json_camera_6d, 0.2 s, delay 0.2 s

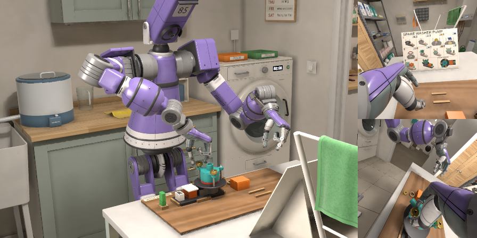R 74 150 1601, 3 97 24, 93 -11 35, 18, tips 15 24 124, 15 70 125, 7 43 74, -10 40 66. L 343 98 1641, -31 94 -10, -71 -16 69, 23, tips 15 -20 125, 15 -73 126, 7 -43 74, -10 -40 66. Base. Camera 665, -3 -97 -24
{"right": {"position": [0.074, 0.150, 1.601], "rotation": [-0.366, -0.210, 0.907, 0.930, -0.114, 0.349], "gripper": 0.018, "thumb": [0.015, 0.024, 0.124], "index": [0.015, 0.070, 0.125], "middle": [0.007, 0.043, 0.074], "ring": [-0.010, 0.040, 0.066]}, "left": {"position": [0.343, 0.098, 1.641], "rotation": [-0.634, -0.288, -0.718, -0.708, -0.156, 0.689], "gripper": 0.023, "thumb": [0.015, -0.020, 0.125], "index": [0.015, -0.073, 0.126], "middle": [0.007, -0.043, 0.074], "ring": [-0.010, -0.040, 0.066]}, "base": [0.000, 0.000, 0.000]}

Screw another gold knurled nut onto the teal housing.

{"right": {"position": [0.073, 0.150, 1.600], "rotation": [-0.730, -0.141, 0.669, 0.683, -0.195, 0.704], "gripper": 0.017, "thumb": [0.015, 0.024, 0.124], "index": [0.015, 0.069, 0.125], "middle": [0.007, 0.044, 0.074], "ring": [-0.010, 0.041, 0.065]}, "left": {"position": [0.343, 0.098, 1.640], "rotation": [-0.634, -0.288, -0.717, -0.708, -0.156, 0.689], "gripper": 0.023, "thumb": [0.015, -0.020, 0.125], "index": [0.015, -0.073, 0.125], "middle": [0.007, -0.043, 0.074], "ring": [-0.010, -0.040, 0.065]}, "base": [0.000, 0.000, 0.000]}
